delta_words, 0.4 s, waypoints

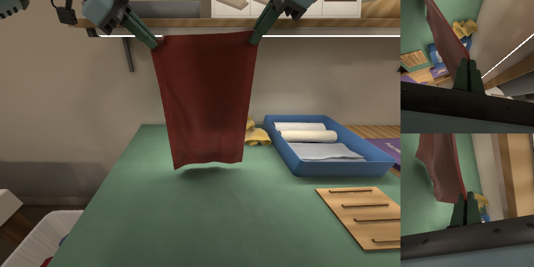R 126 -1 413, -34 79 51, 1 -54 84, 3. L -116 9 416, 57 69 45, 0 -54 84, 3. Base. Head 0 33. Camera 432, 0 54 84, 100 0 0

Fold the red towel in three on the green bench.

R right 0 close 2 L right 0 tipaway 0 open 2
